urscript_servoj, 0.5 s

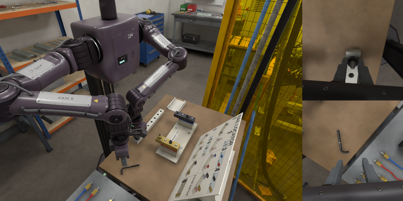R joints 96 78 -114 126 -74 -9 -88, 342 -313 158, 0 0 -100, 70 -71 0, 40. L joints 75 -14 -117 90 -66 -15 106, 253 -115 40, 0 0 -100, -100 -1 0, 21. Torso joints 870. Base. Camera 657 -591 772, -43 67 -61, 84 54 0
servoj([1.6815, 1.3549, -1.9921, 2.1944, -1.2963, -0.1616, -1.5346]) # right
rq_move(163) # right
servoj([1.3120, -0.2523, -2.0501, 1.5757, -1.1567, -0.2576, 1.8488]) # left
rq_move(206) # left
set_torso([0.870])
set_base([0.000, 0.000, 0.0000])

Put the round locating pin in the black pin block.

servoj([1.3472, -0.2356, -2.0042, 1.6267, -1.2009, -0.2428, 1.8782]) # left
rq_move(255) # left
set_base([0.000, 0.000, -0.0004])
